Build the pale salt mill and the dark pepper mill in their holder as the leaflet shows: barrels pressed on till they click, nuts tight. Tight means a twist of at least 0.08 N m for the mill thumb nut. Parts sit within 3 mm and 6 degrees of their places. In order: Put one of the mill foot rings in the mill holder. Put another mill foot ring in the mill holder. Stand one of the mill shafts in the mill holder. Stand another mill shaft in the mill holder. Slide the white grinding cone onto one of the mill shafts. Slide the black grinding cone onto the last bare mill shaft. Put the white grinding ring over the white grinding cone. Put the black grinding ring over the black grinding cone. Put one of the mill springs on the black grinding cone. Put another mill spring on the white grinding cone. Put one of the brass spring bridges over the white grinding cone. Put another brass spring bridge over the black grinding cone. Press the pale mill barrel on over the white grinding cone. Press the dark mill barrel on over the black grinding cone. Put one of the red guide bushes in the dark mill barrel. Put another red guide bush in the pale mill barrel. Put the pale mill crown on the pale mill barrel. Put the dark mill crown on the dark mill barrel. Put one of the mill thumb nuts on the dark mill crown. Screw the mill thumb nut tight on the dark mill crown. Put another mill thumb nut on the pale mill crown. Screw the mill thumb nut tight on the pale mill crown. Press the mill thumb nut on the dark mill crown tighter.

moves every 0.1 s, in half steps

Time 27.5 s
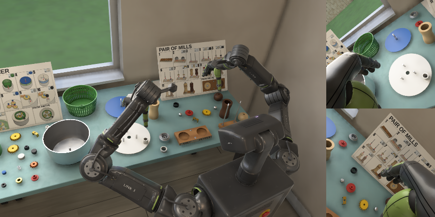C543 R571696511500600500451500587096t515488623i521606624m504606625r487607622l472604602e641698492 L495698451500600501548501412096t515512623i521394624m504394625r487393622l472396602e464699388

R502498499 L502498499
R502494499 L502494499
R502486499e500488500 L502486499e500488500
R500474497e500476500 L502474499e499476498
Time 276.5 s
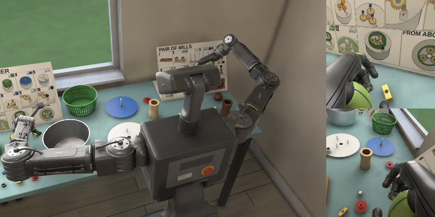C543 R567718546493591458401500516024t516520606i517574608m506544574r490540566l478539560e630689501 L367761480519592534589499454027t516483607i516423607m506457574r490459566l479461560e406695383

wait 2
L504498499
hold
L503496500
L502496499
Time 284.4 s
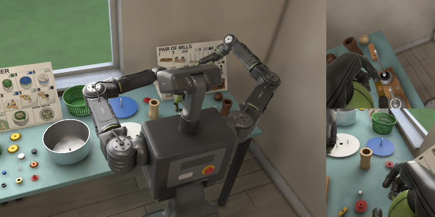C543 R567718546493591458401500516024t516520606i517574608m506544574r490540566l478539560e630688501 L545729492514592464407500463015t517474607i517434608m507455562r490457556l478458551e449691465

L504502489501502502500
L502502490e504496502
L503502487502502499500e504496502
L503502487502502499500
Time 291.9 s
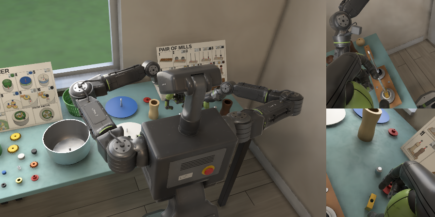C543 R564761523486596478414499552028t515517624i515576625m506544574r490540566l479539560e651697480 L534718484513592464406500466024t517481607i517426608m507456574r490459566l479461560e439685459

R491534495t500501500
R493528495500500500500t500506500i500496500m500500499l500500499
R497516497t500503500i500497500m499500500
R500506497t500504500i500496500m500500499
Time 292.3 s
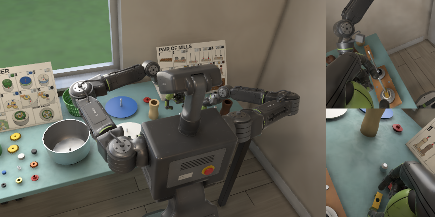C543 R563767523486596477414500551023t515521624i515574625m506544574r490540566l479539559e650699481 L534718484513592464406500466024t517481607i517426608m507456574r490459566l479461560e439685459

Rt500499500i500499500m500500501
Rl500500501
Rt500504500i500496500m500500501
hold
Rt500505500i500496500
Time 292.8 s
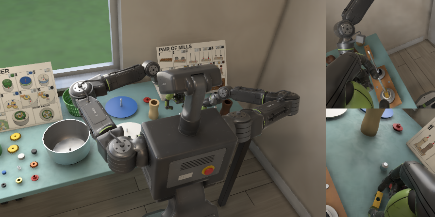C543 R563768523486596477414500551019t515523625i515570625m506543575r490540566l478539560e650699481 L534718484513592464406500466024t517481607i517426608m507456574r490459566l479461560e439685459

Rt500505500i500495500
Rt500505500
Rt499500500i499500500
Rt500504499i500496499m500500499l501500499
Rt500508498i501491498m500500497r500500498l501500497
Rt501512497i502488497r500500497
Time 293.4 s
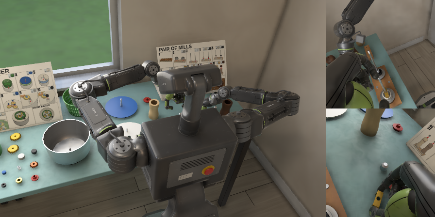C543 R563767523486596478414500551014t515526625i515568625m506543574r490540565l479539559e650699481 L534718484513592464406500466024t517481607i517426608m507456574r490459566l479461560e439685459

Rm500500497
Rt501513497i501488497m500500497r500500497l501500497
Rt501512497m500500497r500500497
Rm500500497
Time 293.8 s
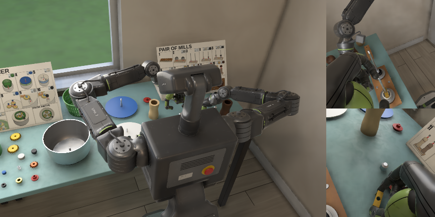C543 R563767523486596478414500551014t515527624i515567625m507544570r490540561l479539555e650699481 L534718484513592464406500466024t517481607i517426608m507456574r490459566l479461560e439685459

Rm500500497r500500497l500500498
R499490498
R499482496500496500500i502488497m500500497r500501497l500500498
R500464490500488500500
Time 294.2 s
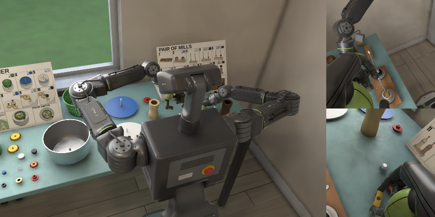C543 R563766523486596477414500550013t515527624i515567625m507544566r491540559l479539553e650698481 L534718484513592464406500466024t517481607i517426608m507456574r490459566l479461560e439685459

R502448483500478500500m500500497l500501499
R503432475500464500500
R502422468500452500500m500501498r499501499l500501499
R504416463500446500500
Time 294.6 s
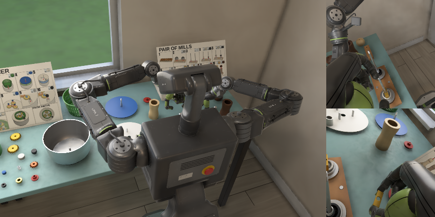C543 R564752518492597475404500527014t515527624i515567625m507544564r490541557l479540552e651696480 L534718484513592464406500466024t517481607i517426608m507456574r490459566l479461560e439685459

R504414461500444500500
R504412461499442498500r500501499l500501499e485482525
R504414461499442498500
R504428461499450498500
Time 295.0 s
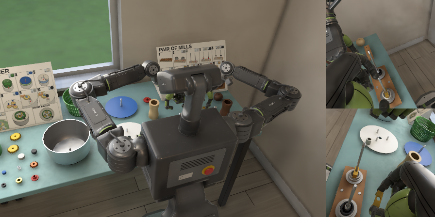C543 R566734510504597475401500485014t515527624i515567625m507545563r490542556l478541551e648693484 L534718484513592464406500466024t517481607i517426608m507456574r490459566l479461560e439685459

R505446465497460500500
R503464475497472500500
R502480483500486500500
R500492490500494500500
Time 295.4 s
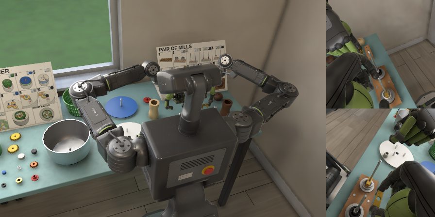C543 R568726504509597476407500464014t515527624i515567625m507545563r490542556l478541551e646691487 L534718484513592464406500466024t517481607i517426608m507456574r490459566l479461560e439685459

hold
R499498498499500498500
hold
hold
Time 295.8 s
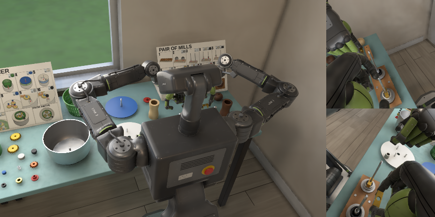C543 R568726504510596476407500463014t515527624i515567625m507545563r490542556l478541551e646691487 L534718484513592464406500466024t517481607i517426608m507456574r490459566l479461560e439685459

R499498496
R499500493
R502500490
R502500490
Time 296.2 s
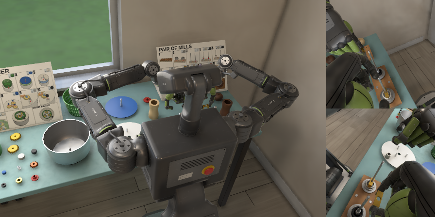C543 R568727503510596476407500464014t515527624i515567625m507545563r490542556l478541551e646692487 L534718484513592464406500466024t517481607i517426608m507456574r490459566l479461560e439685459

R501500489
R501500489
R504500489
R504500489
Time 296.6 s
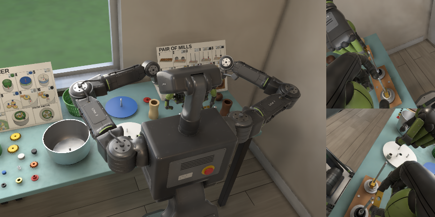C543 R569727501510596476407500464014t515527624i515567625m507545563r490542556l478541551e647692485 L534718484513592464406500466024t517481607i517426608m507456574r490459566l479461560e439685459

R501500489
R501500489
R502502490
R502504493
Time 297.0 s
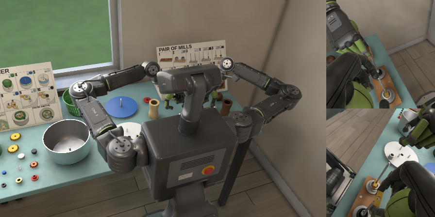C543 R570728500510597476407500464014t515527624i515567625m507545563r490542556l478541551e648692484 L534718484513592464406500466024t517481607i517426608m507456574r490459566l479461560e439685459

R499506496
R497508497
R497508497
R500504497
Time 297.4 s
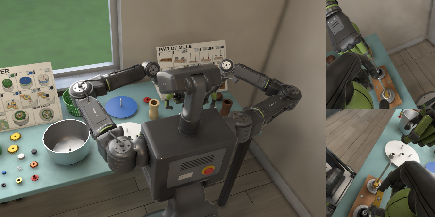C543 R570730500510596475407500463014t515527624i515567625m507545563r490542556l478541551e649692484 L534718484513592464406500466024t517481607i517426608m507456574r490459566l479461560e439685459

R500500497
hold
hold
R499512498
R499530498
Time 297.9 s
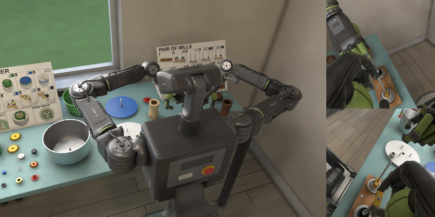C543 R570731500510596476407500464014t515527624i515567625m507545563r490542556l478541551e649692483 L534718484513592464406500466024t517481607i517426608m507456574r490459566l479461560e439685459

R499552496
R499570496
R500580497
R499578498
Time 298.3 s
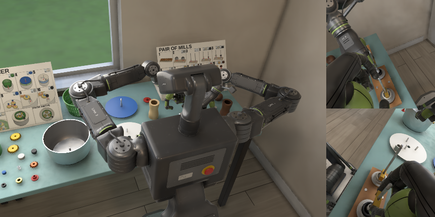C543 R570746499510596475407500464014t515527624i515567625m507545563r490542556l478541551e649696483 L534718484513592464406500466024t517481607i517426608m507456574r490459566l479461560e439685459

R497562497
R499542496
R500522497
R499510498t500509498i501491498r500501500
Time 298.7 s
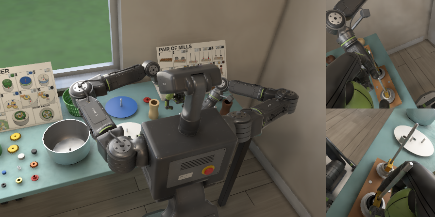C543 R570757499510596475407500464014t515527624i515567625m507545563r490542556l478541551e648698483 L534718484513592464406500466024t517481607i517426608m507456574r490459566l479461560e439685459

Rt500503499i500497499
Rt500499500i500501500r500499500
Rt500497500i500503500r500499500
Rt500495500i500505500
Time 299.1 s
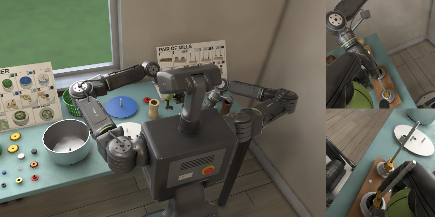C543 R570757500510596476407500464017t515525624i515569625m507545563r490542556l478541551e648698484 L534718484513592464406500466024t517481607i517426608m507456574r490459566l479461560e439685459

hold
Rm500499503r500499502l500499501
Rm500500506r500499506l500498505
Rm500500506l500499504
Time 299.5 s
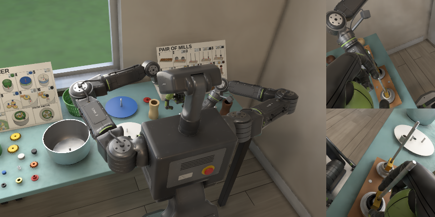C543 R570757500510596476407500464022t515521624i515573625m507544566r490541558l478540552e648698484 L534718484513592464406500466024t517481607i517426608m507456574r490459566l479461560e439685459

Rm500500506
Rm500500505r500500502l501500502
Rm500500502r500500502
Rm500500502
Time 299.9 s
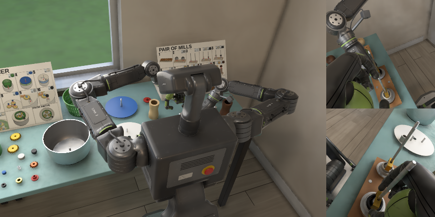C543 R570757500510596476407500464023t515521624i515573625m507544572r490541563l479539556e648698484 L534718484513592464406500466024t517481607i517426608m507456574r490459566l479461560e439685459

Rm500500502r500500502l500500502 L496498495
R498494501r500500502 L481498489
R495488507l500500502e497494505 L461498483
R486480514r500500502l500500502e490490516 L433498474
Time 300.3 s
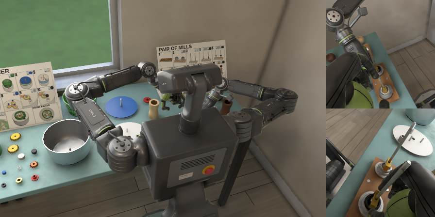C543 R569756501510596475407500464023t515521624i515573625m507544574r490541565l479539558e648698484 L528718481513593464406500466024t517481607i517426608m507456574r490459566l479461560e435685456

R474472521e482496525 L411498466e429510441
R455468531e468502536 L400498460e431508430
R438466538t500494500i500506500 L405496461
R420468541t500485500i500515500 L425500471
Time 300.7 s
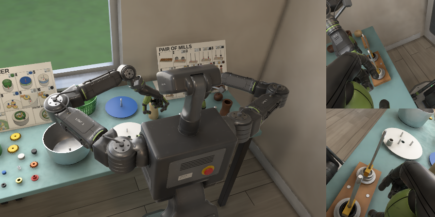C543 R558749508510596475407500464026t515518624i515576625m507544574r490541566l478539560e640697492 L508718473513593465406500466024t517481607i517426608m507456574r490459566l479461560e421688442

R407466544503500500500 L451498481
R400466545 L477498490
R397468545 L493498495
R397468545e401488552 L500498497
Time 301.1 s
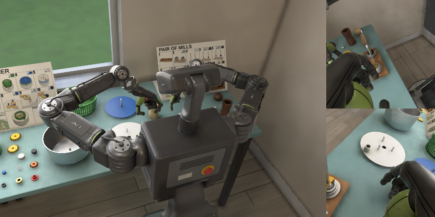C543 R536742518510597476407500463045t515506624i515588625m507544574r490541566l478539560e621698505 L504718472513593464406500466024t517481607i517426608m507456574r490459566l479461560e417689436

R399468543e399486543
R400470542503502503500e400484535
R406474540
R421480533503500500500
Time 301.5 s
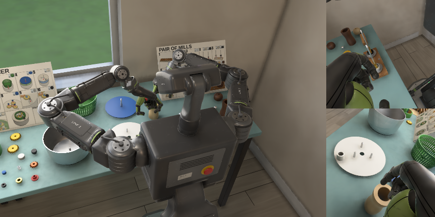C543 R515736527509597476407499464045t515506624i515588625m507544574r490541566l478539560e599694513 L504718472513593464406500466024t517481607i517426608m507456574r490459566l479461560e417689436

R440488525
R464496516
R483500508
R494500502
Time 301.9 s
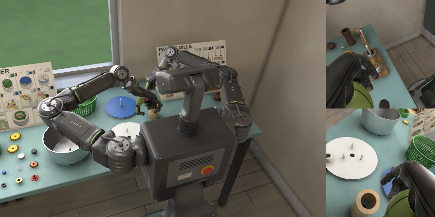C543 R507736530509597477407500464045t515506624i515588625m507544574r490541566l478539560e588694514 L504718472513593464406500466024t517481607i517426608m507456574r490459566l479461560e417689436

hold
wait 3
R503498497
R504498499 L504498499
hold
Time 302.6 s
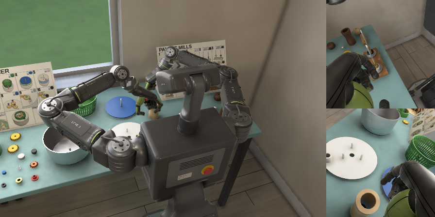C543 R507736530509597477407500464045t515506624i515588625m507544574r490541566l478539560e588694514 L504718472513593464406500466024t517481607i517426608m507456574r490459566l479461560e417689437

hold
hold
R498514491
R497530484
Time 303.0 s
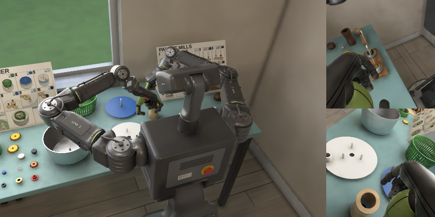C543 R507737530509597477407500464045t515506624i515588625m507544574r490541566l478539560e588695514 L504718472513593464406500466024t517481607i517426608m507456574r490459566l479461560e417689437

R497542484
R497544487501500502500t500501500i500499500
R498534491t501509500i501491500m500500499r500500499l501500499
R502520496t500503500i500497500m499500500r499500500l501500500
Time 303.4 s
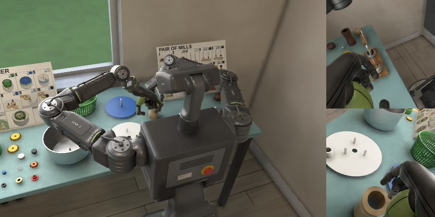C543 R507746527508597477407500464042t515508624i515586625m507544574r490541566l479539559e589700513 L504718472513593464406500466024t517481607i517426608m507456574r490459566l479461560e417689437

R502508499t501512500i501488500m500500499r500500499l500500499
Rt500498500i500503500m500500501r500499500l500500501
Ri500503500
Rt500502500i500495500
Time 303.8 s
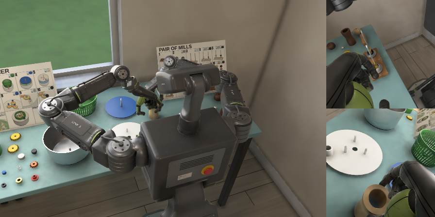C543 R507748528508597477407499464037t515511624i515583626m506544574r490540566l479539560e589700513 L504718472513593464406500466024t517481607i517426608m507456574r490459566l479461560e417689437

Rt500517498i501480497m500500498r500501498l500500498
Rt502530494i503468493m500500497r500500497
Rt500504500i500496500m500499500r500501500l501500500
Rt501516498i501486498m500500499r500500499l500500499
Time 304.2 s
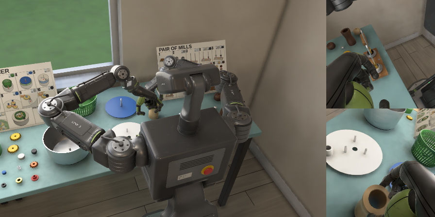C543 R507748528508597477407500464030t515515624i515576625m506544572r490540564l479539558e589700513 L504718472513593464406500466024t517481607i517426608m507456574r490459566l479461560e417689437

Rt502528494i503474494m500500497r500501498l500500498
Rt503532492i504469491m500500497r500500497l500500497
Rt503533491i505467490m500500497r500500497
Rm500500497r500500497l501501498
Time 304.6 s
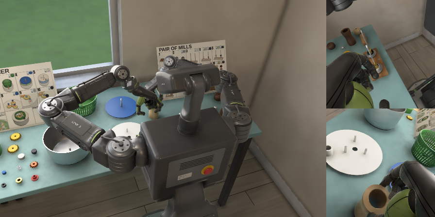C543 R507748528508597477407500464029t515516624i516577625m507544570r490540562l479539556e589700513 L504718472513593464406500466024t517481607i517426608m507456574r490459566l479461560e417689437

Rm500500497l501501498
Rm500500497r500500497l501501498
Rm500500497r500501497l500500498
R500492497
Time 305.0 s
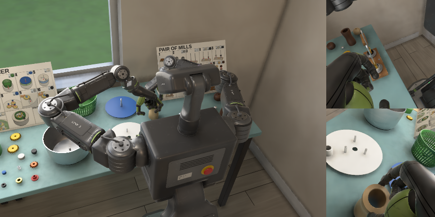C543 R507748528508597477407500464029t515516624i518577626m507544566r491541558l479540553e589700513 L504718472513593464406500466024t517481607i517426608m507456574r490459566l479461560e417689437

R502484496m500501497l500500498e503484500
R510466490r499501498l500501498e511480501
R517450483e523478500
R528432475e533468499
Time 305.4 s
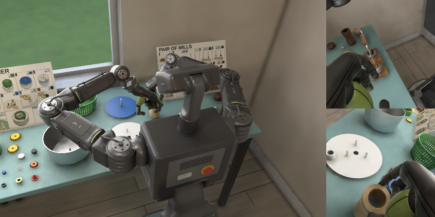C543 R508741526508597478407500464029t515516624i518577626m507545563r490542556l478541551e592696514 L504718472513593464406500466024t517481607i517426608m507456574r490459566l479461560e417689437

R536418465t505532492r500501500l500501500
R543408458
R548406451
R553408447
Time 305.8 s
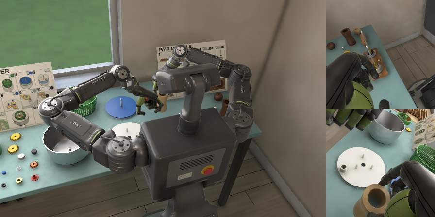C543 R518723517508597478407500464030t516516624i518577626m507545563r490543556l478542551e603688512 L504718472513592464406500466024t517481607i517426608m507456574r490459566l479461560e417689437

R557414443e556460480
R562422440
R565432434
R568446432
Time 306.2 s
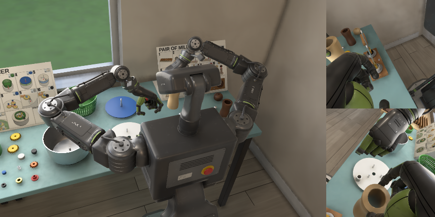C543 R531706505508597478407500464030t516516624i518577626m507545563r490543556l478542551e617681507 L504718472513592464406500466024t517481607i517426608m507456574r490459566l479461560e417689437

R570460433
R560476441t504533491i501467490
R546488452e547496469
R529496469
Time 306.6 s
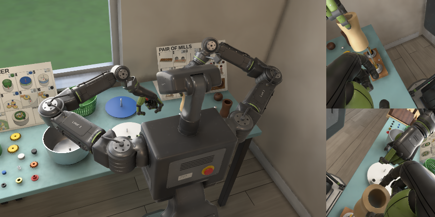C543 R545701493508597478407500464030t518516625i515577625m507545563r490543556l478542551e630681500 L504718472513593464406500466024t517481607i517426608m507456574r490459566l479461560e417689437

R515500483
hold
R502498496499500498500
R500498497
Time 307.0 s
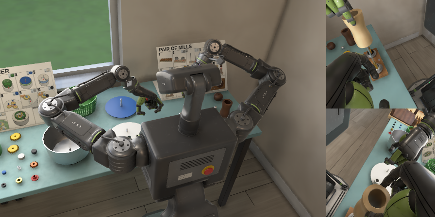C543 R547701491509597477407500464030t519516625i514576625m507545563r490543556l478542551e632681498 L504718472513592464406500466024t517481607i517426608m507456574r490459566l479461560e417689437

Rt500533491
hold
hold
hold
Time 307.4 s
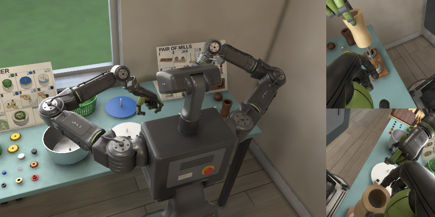C543 R547701491509597477407500464030t518516625i514576625m507545563r490543556l478542551e632681498 L504718472513593464406500466024t517481607i517426608m507456574r490459566l479461560e417689437

R497498497
hold
Rt499533491
hold
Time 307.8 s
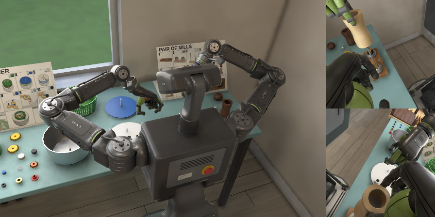C543 R546701491509597477407500464030t517516625i514576625m507545563r490543556l478542551e632681498 L504718472513593464406500466024t517481607i517426608m507456574r490459566l479461560e417689437

hold
R499508498
R499524498
R500544497
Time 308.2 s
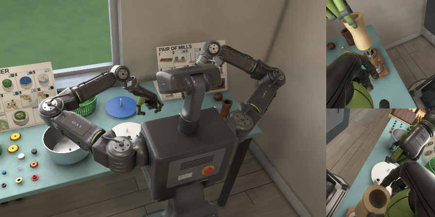C543 R546704491509597477407500464030t515516624i514577625m507545563r490543556l478542551e632682498 L504718472513593464406500466024t517481607i517426608m507456574r490459566l479461560e417689437

R500560497
R500572497
R499576498
R499574498
